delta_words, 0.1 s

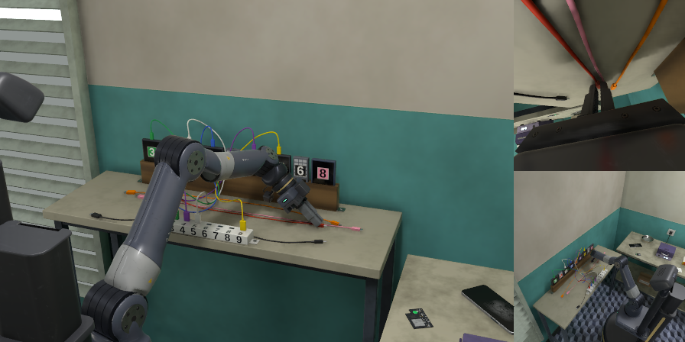R 149 771 1496, 66 71 -25, 35 0 94, 8. Base. Camera 1639, -1 38 92, 100 2 0

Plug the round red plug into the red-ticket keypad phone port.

R near 1 tipaway 0 close 8 B500500500
